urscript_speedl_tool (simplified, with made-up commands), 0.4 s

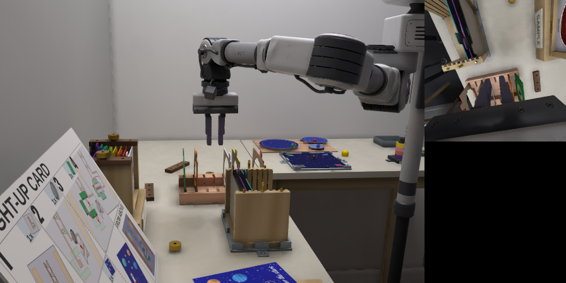R 9 255 1055, 1 100 0, -100 1 -9, 18. Base. Camera 454, 0 24 97, 100 -1 0

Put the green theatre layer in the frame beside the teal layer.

speedl(in_tool([-0.210, 0.116, 0.018, 0.00, 0.00, 0.00]), a=5)
rq_move(213)
set_base([0.000, 0.000, 0.000])
